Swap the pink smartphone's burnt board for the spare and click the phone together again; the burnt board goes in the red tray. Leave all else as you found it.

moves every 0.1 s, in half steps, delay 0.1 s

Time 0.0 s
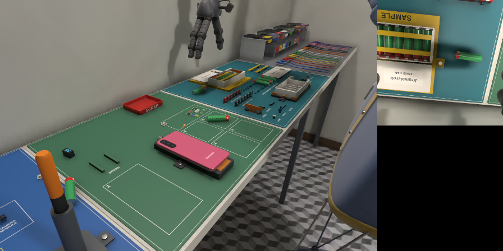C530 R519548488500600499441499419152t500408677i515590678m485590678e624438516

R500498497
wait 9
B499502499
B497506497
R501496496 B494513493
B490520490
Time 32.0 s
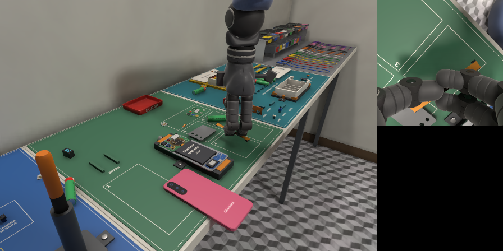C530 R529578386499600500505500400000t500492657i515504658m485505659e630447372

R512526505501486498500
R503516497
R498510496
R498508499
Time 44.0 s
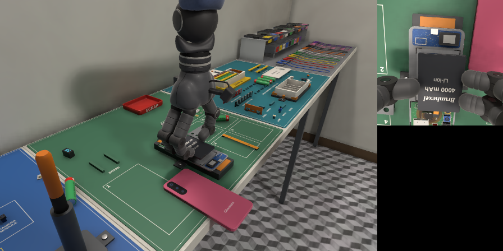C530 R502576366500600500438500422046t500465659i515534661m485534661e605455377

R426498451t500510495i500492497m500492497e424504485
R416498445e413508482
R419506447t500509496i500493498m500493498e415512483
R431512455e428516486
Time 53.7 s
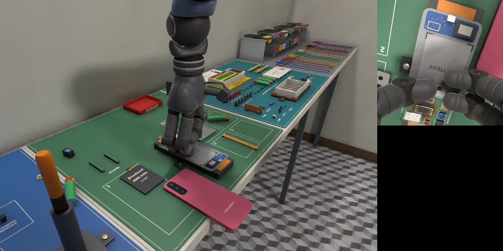C530 R500578369500600500455500411007t500485659i515514660m485514660e603455376

R463492513496510492500
R450498518496514492500
R449498517496514492500
R460498513496512492500
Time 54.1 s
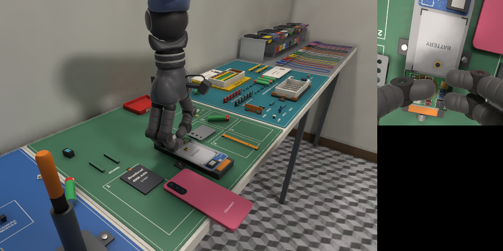C530 R492577373505600497448500414010t500483659i515515660m485515660e594455374

R474496506e461504491
R487496502e483500496
R497496500500502500500e493502499
R500498497
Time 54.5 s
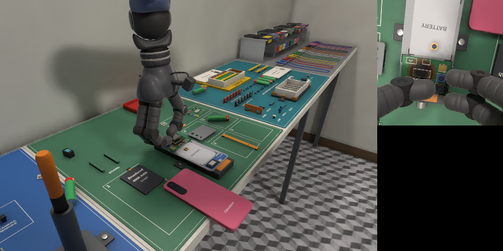C530 R487577375508600495445500417010t500483659i515516660m485515660e585456372

hold
hold
hold
R498504499500498500500
R500510500
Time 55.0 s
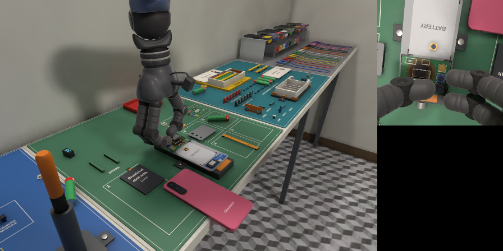C530 R487577375508600494444500417010t500483659i515516660m485515660e585456372

R500514500
R500512497
R498508496
hold
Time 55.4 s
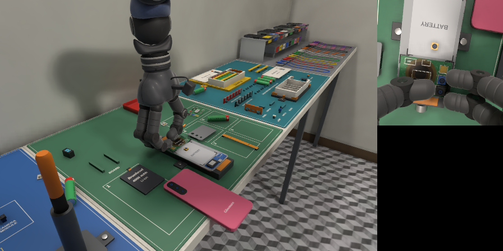C530 R487580375508599494445500417010t500483659i515516660m485515660e585458373

R500498497
hold
Rt500502500i500498500m500498500
Rt500505500i500495500m500495500
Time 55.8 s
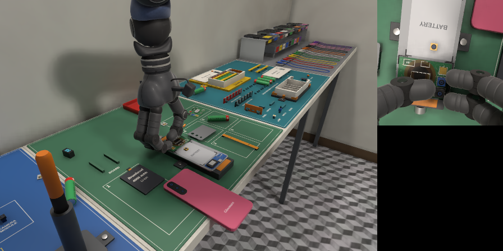C530 R487580375508599494445500417010t500483658i515516660m485515660e585458374

Rt500505500i500495500
Rt500504500i500495500m500495500
Rt500499500i500495500m500500499
Rt500501498i500500499m500498498
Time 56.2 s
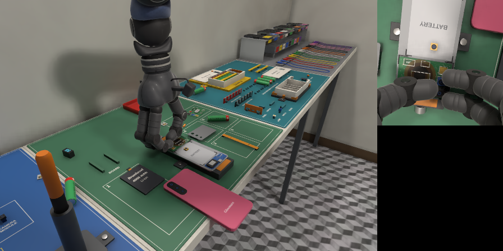C530 R487580375508600494445500417003t500486659i515511660m485513661e585458374

Rt500502498i500500499m500497498
hold
Rt500503499m500496499
hold
